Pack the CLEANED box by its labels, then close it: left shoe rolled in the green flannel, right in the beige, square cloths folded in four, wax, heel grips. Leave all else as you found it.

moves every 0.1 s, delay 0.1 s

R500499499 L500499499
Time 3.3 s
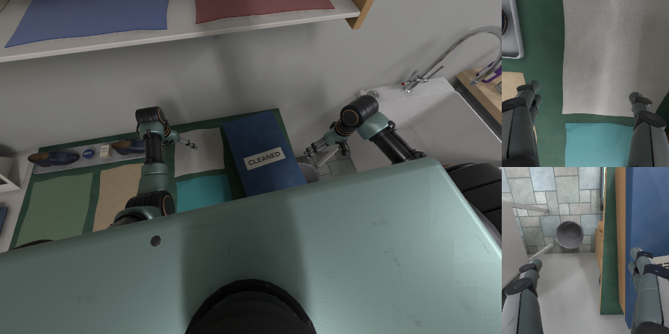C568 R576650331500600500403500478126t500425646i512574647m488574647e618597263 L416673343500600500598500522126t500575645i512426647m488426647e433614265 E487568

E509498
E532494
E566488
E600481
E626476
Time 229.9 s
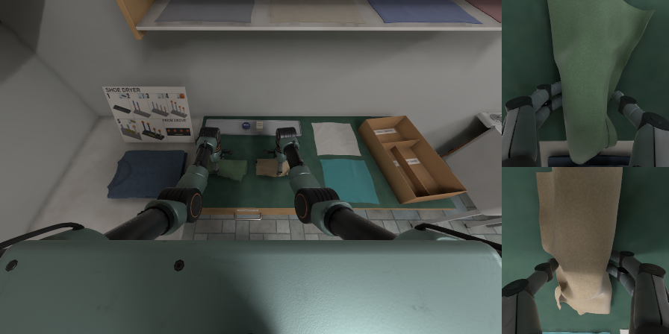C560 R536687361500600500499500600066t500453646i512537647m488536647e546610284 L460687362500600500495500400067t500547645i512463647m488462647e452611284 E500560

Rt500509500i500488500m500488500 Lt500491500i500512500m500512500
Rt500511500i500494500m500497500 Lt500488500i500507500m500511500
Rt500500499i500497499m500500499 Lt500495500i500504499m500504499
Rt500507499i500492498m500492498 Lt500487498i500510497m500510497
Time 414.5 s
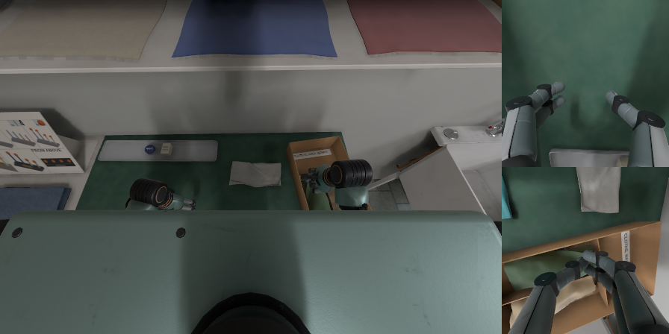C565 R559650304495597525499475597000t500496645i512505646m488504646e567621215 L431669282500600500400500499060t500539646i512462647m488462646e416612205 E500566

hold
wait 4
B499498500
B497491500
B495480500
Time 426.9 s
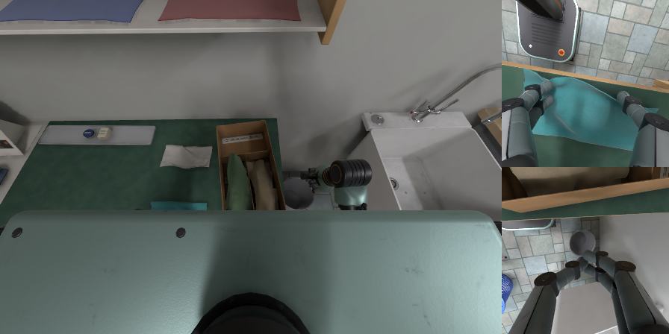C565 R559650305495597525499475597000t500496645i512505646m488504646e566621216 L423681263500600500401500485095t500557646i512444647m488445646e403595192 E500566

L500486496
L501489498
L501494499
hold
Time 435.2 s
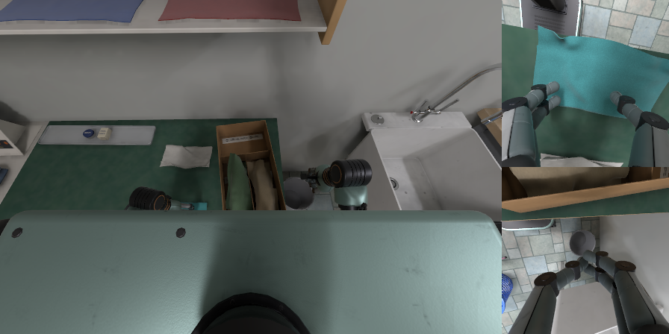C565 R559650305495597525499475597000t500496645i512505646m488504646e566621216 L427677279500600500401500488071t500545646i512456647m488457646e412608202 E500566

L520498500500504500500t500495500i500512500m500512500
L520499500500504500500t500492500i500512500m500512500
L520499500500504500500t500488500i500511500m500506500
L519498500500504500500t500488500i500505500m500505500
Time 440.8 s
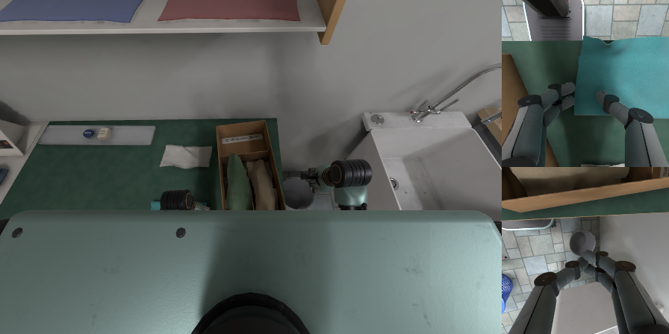C565 R559650305495597525499475597000t500496645i512505646m488504646e566621216 L446681278500600500400500504030t500524646i512477646m488477647e450613200 E500566

L500509500
L500507500
L500504500
L500502500
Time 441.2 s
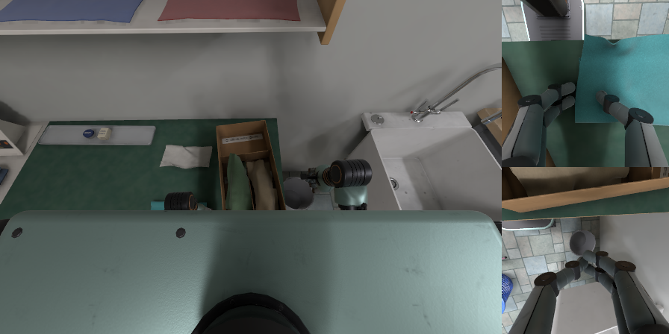C565 R559650305495597525499475597000t500496645i512505646m488504646e566621216 L447685278500600500400500505030t500524646i512477646m488477647e451613200 E500566

hold
Lt500501500
hold
hold
hold
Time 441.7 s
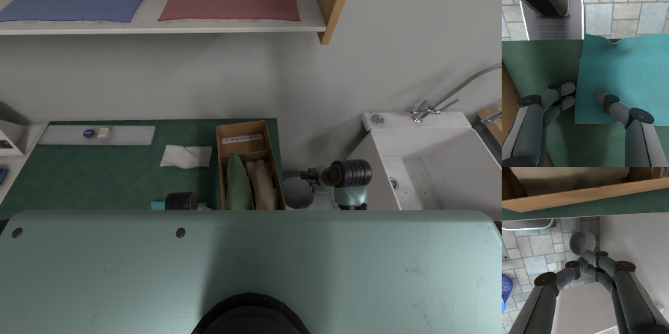C565 R559650305495597525499475597000t500496645i512505646m488504646e566621216 L447685278500600500400500505029t500524645i512477646m488477647e451613200 E500566

hold
hold
hold
hold
hold
Lt500501501
Lm500501500
hold
Lt500502501
Lm500499500
Lm500499500
hold
hold
hold
hold
hold
hold
Lt500502500
hold
hold
hold
Lt500502501
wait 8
Lt500502501
hold
hold
hold
L499501499t500496501i500504500m500505500
Lt500495500
L498502500t500495500i500504500m500505500
Lt500494499i500504500m500505500
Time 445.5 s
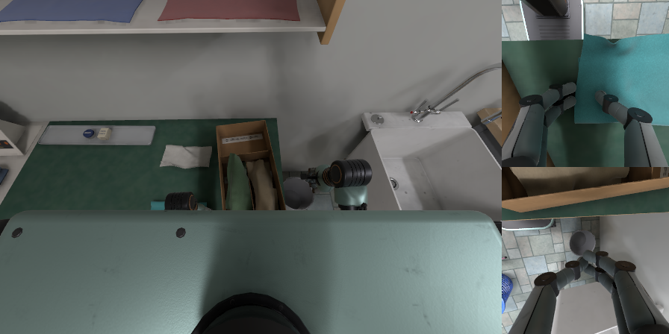C565 R559650305495597525499475597000t500496645i512505646m488504646e566621216 L446685278500600500400500505025t500522646i512479646m488480647e450613200 E500566

L499502499t500494500i500504500m500505500
L499502499t500499500i500504500m500505500
Li500504500m500505500
L499502499i500505500m500505500
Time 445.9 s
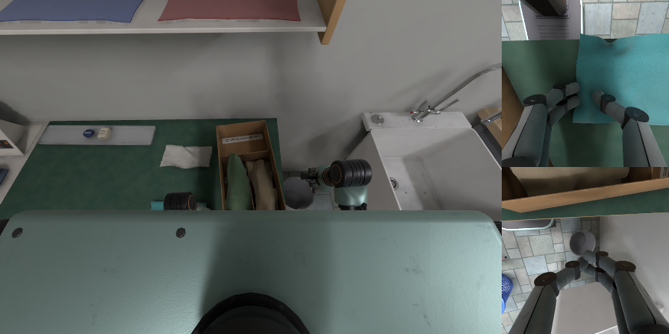C565 R559650305495597525499475597000t500496645i512505646m488504646e566621216 L445685278500600500400500505017t500519646i512484646m488485647e449614200 E500566

Lt500501500m500505500
L498502500i500505500m500506500
Li500505500m500506499
L497502500i500505500m500506499
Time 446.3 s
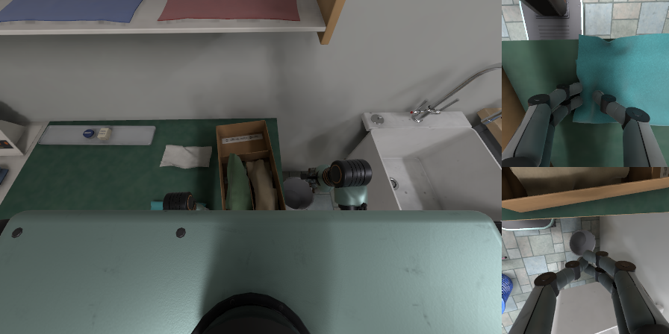C565 R559651305495597525499475597000t500496645i512505646m488504646e566621216 L445685278500600500400500505013t500519645i512488647m488489647e448614200 E500566

Li500505500m500507499
Li500506500
Lm500506500
L498503499i500507499m500506499
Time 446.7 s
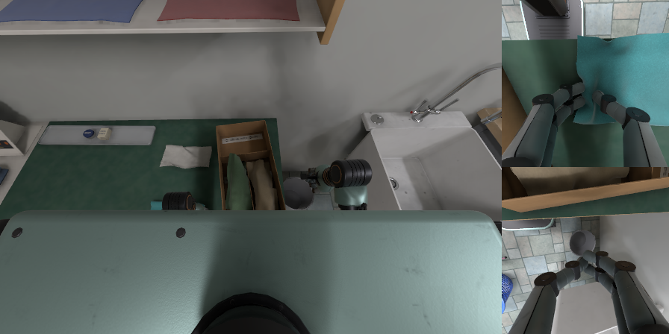C565 R559651305495597525499475597000t500496645i512505646m488504646e566621216 L445685278501600500400501505010t500519645i512492648m488494647e447614200 E500566

Li500508499m500506499
Lt500494498i500507497m500506497
L497503499500501501500t500484494i500514493m500513493
Lt500475489i500521489m500519489
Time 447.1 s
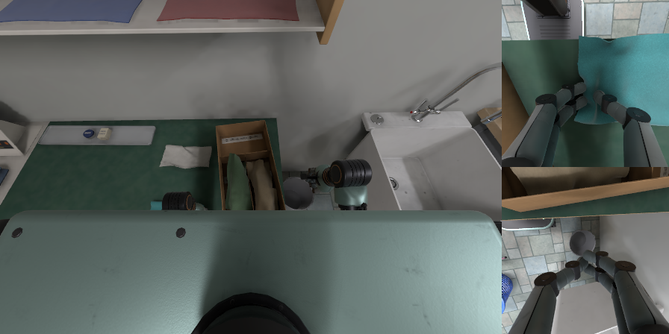C565 R559651305495597525499475597000t500496645i512505646m488504646e566621216 L445685278501600500400501505006t500519645i512494648m488498647e447614200 E500566

Lt500476488i500520489m500517490
hold
Lt500479490
hold
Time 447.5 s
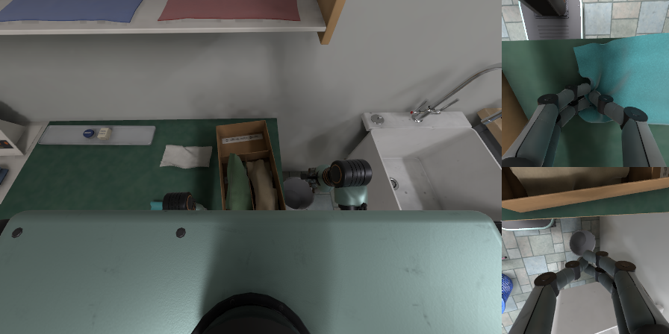C565 R559650305495597525499475597000t500496645i512505646m488504646e566621216 L445686278500600500400500506000t500514643i512499645m488501645e447614200 E500566

Lt500480490
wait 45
L498499499
L497497500500499499500
L495493500500499498500
L494490500500499497500
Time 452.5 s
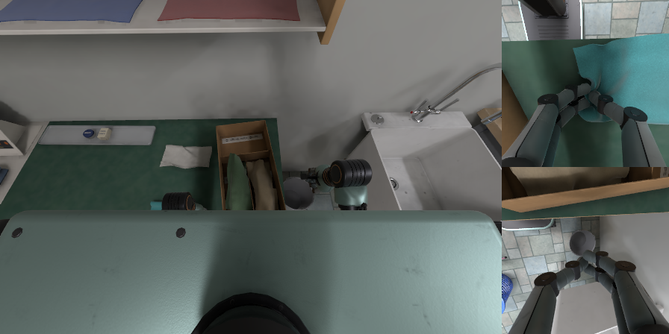C565 R559651305495597525499475597000t500496645i512505646m488504646e566621216 L444685278500600500400500505000t500514644i512499645m488501645e446614200 E500566

L493487499500500496500
L492486499499500495500
L489486500499499495500
L487488501500499495500
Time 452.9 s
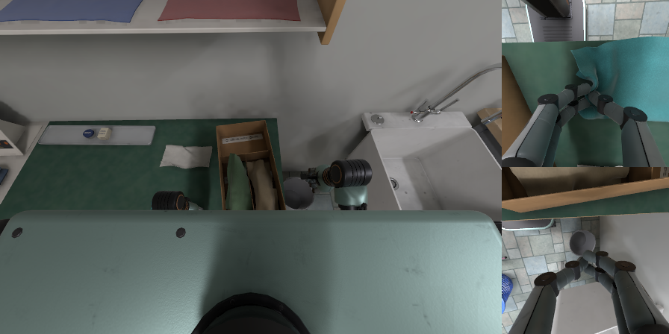C565 R559650305495597525499475597000t500496645i512505646m488504646e566621216 L442680278506600500400506505000t500514643i512499645m488501645e436613199 E500566

L486488501500499494500
L486489500500500493500
L485490500500499493500
L484491500500499493500
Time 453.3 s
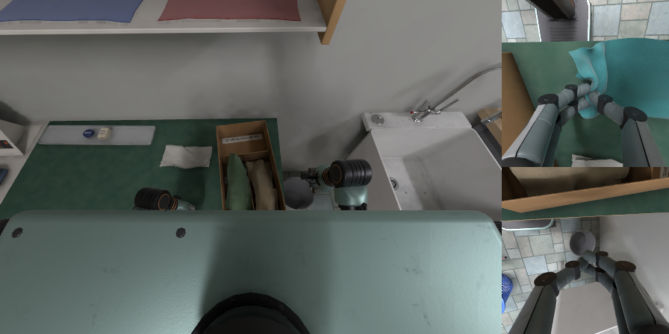C565 R559650305495597525499475597000t500496645i512505646m488504646e566621216 L437676278513599500401513504000t500513643i512499645m488501645e415609201 E500566

L484493500500499492500
L484494500500499492500
L484495500499499492500
L485496500500500492500
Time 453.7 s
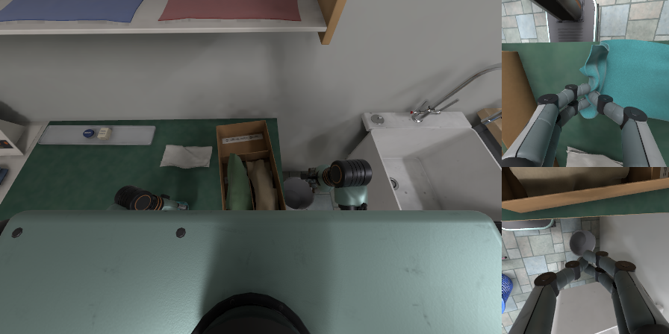C565 R559650305495597525499475597000t500496645i512505646m488504646e567621216 L430673278524597500403524502000t500513643i512499645m488501645e390595207 E500566

L490497500500500495500
hold
hold
hold
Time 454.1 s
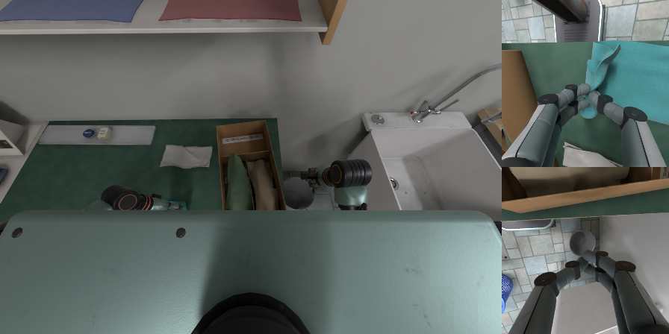C565 R559650304495597525499475597000t500496645i512505646m488504646e567621215 L426672278531595499405531501000t500513643i512499645m488501645e378584213 E500566

hold
hold
hold
L500499500
hold
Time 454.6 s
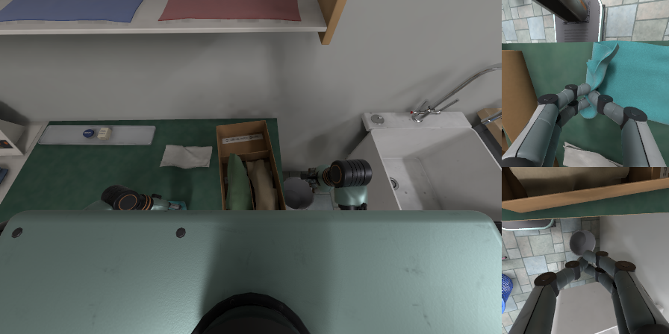C565 R559650305495597525499475597000t500496645i512505646m488504646e567621216 L426672278531595499405531502000t500513643i512499645m488501645e378584213 E500566

hold
hold
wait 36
L494499499500500497500
L486499499500500494500
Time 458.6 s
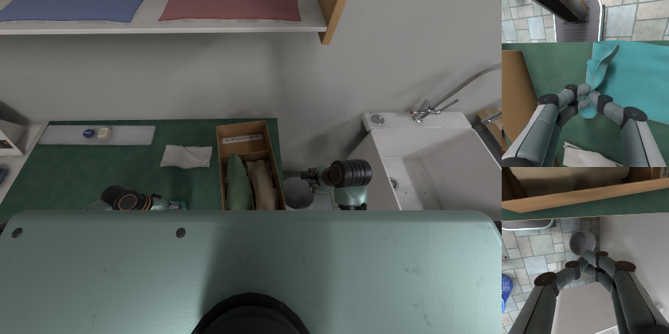C565 R559650305495597525499475597000t500496645i512505646m488504646e567621216 L426671279531595499405531502000t500513643i512499645m488501645e377584213 E500566

L481499500500500493500
L482500501500500492500
L483501501500500493500
L483502500500500494500m500516491
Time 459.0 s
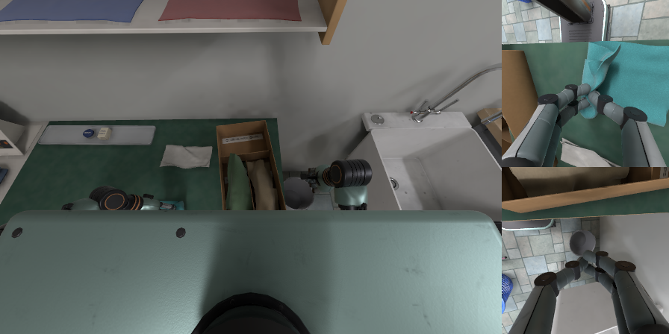C565 R559650305495597525499475597000t500496645i512505646m488504646e567621216 L420671278539592499408539502000t500513643i512499645m488501645e368570222 E500566

L484502499500500495500
L484503500500499495500
L484505500500500495500
L484506500500500495500
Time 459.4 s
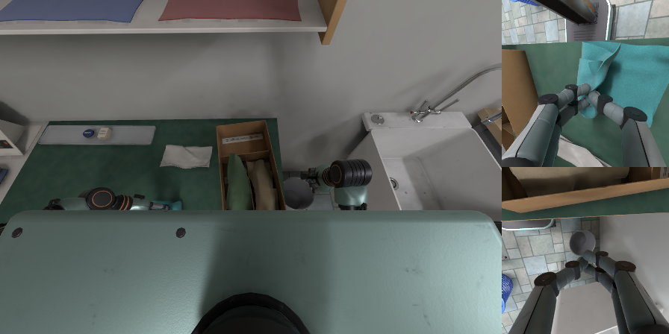C565 R559650305495597525499475597000t500496645i512505646m488504646e567621216 L413673279547588499412547501000t500513643i512499645m488501645e365564227 E500566

L485507499500500496500
L484507500500500496500
L485507500500500497500
L486507500500500497500
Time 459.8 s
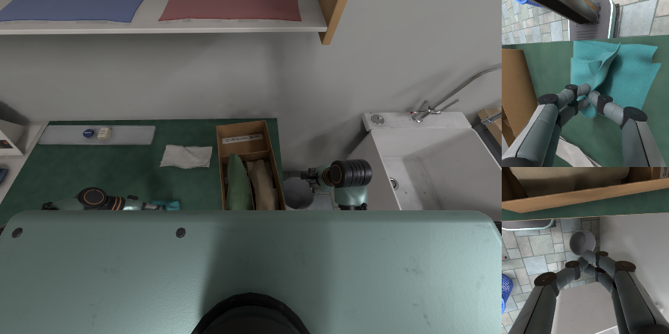C565 R559650305495597525499475597000t500496645i512505646m488504646e567621216 L406676279553585499415553501000t500513643i512499645m488500645e367569224 E500566

L487507499500500498500
L489506499500500498500
L493504499
L496503500500500499500
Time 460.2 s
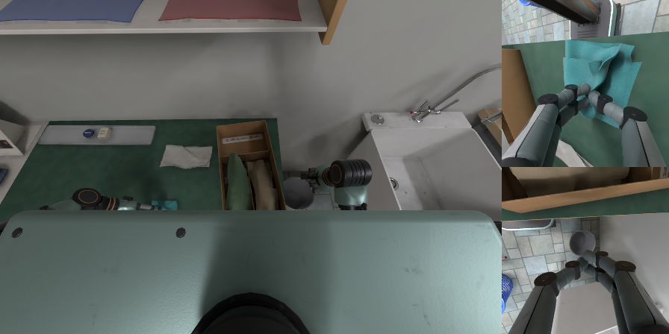C565 R559650305495597525499475597000t500496645i512505646m488504646e567621216 L400679279556583499417556501000t500513643i512499645m488500645e370575222 E500566

L498501500
hold
hold
hold
hold
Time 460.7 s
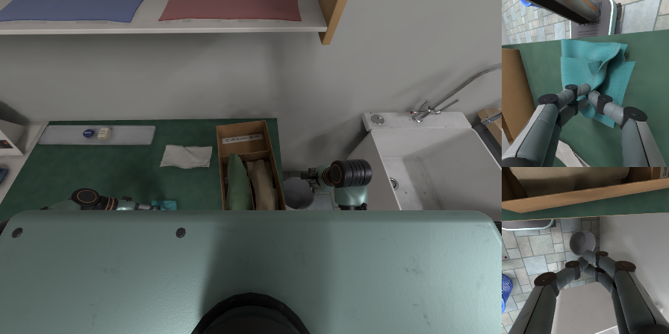C565 R559650305495597525499475597000t500496645i512505646m488504646e567621216 L399680279557582499418557501000t500513643i512499645m488500645e371577222 E500566

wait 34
L500500499500500501500
L500501499
L499502500500500502500
L499502500500500503500
L499502500500500503500
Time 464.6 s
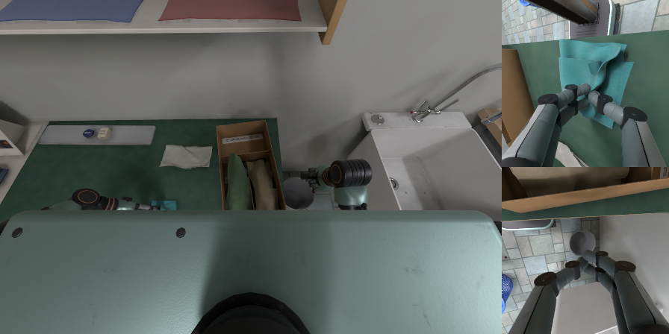C565 R559650305495597525499475597000t500496645i512505646m488504646e567621216 L398680279555583499417555501000t500513643i512499645m488500645e371577222 E500566

L500501499500500503500
hold
hold
hold
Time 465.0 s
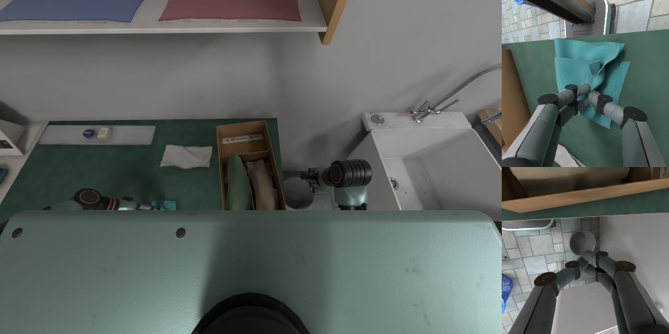C565 R559650305495597525499475597000t500496645i512505646m488504646e567621216 L398681279552585499415552501000t500513643i512499645m488500645e371577221 E500566

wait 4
Lt500484492i500512493m500512493
Lt500495498i500497499m500497499
Lt500507501i500482501m500481501
Lt500511502i500480501m500480501
Lt500513503i500479502m500478502
Lt500507502i500489501m500489501
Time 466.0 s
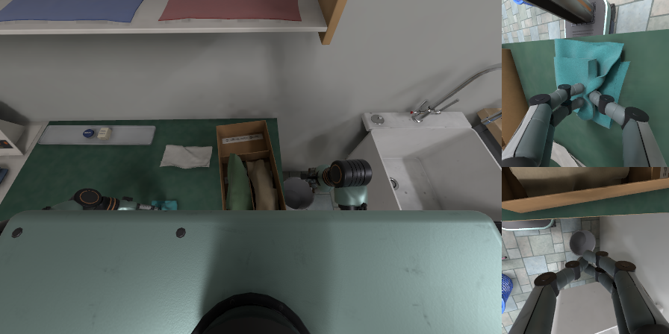C565 R559650305495597525499475597000t500496645i512505646m488504646e567621216 L398681279552585499415552501013t500517644i512487645m488487646e371577221 E500566

Li500496501
hold
hold
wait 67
L501500500500500503500
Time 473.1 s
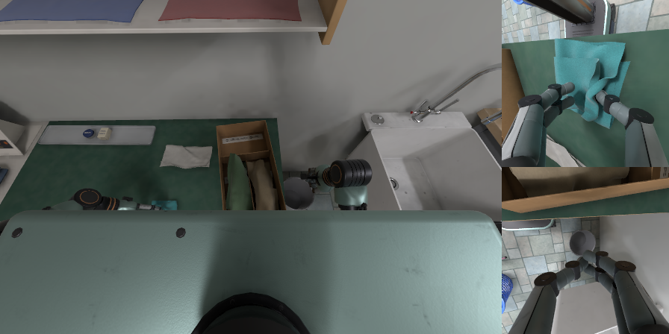C565 R559650305495597525499475597000t500496645i512505646m488504646e567621216 L398681279552585499415552501031t500525646i512477647m488477647e371577221 E500566

L501500500500500506500
L501500500500500510500
L501500500501500512500
L501500500501500514500
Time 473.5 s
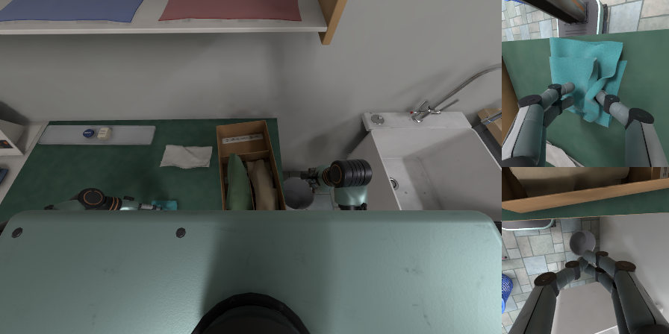C565 R559650305495597525499475597000t500496645i512505646m488504646e567621216 L398682279544590499410544501031t500525646i512477647m488477647e370575222 E500566

L501501500500500515500
L501501501500500515500
L501501501500500515500
L500500501501500514500
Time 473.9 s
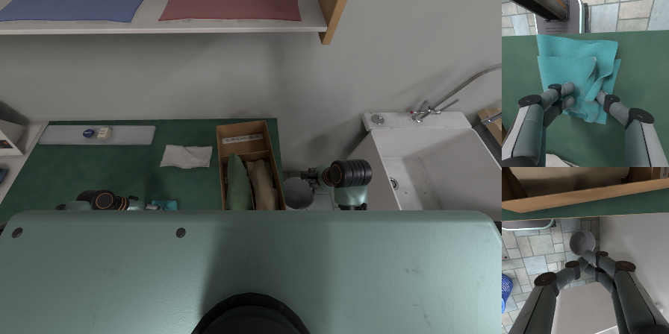C565 R559650305495597525499475597000t500496645i512505646m488504646e567621216 L397683279524597499403524501031t500524646i512477647m488477647e370574221 E500566

L499500501501500513500
L495500500500500510500
L492500500499500507500
L490500500499500504500
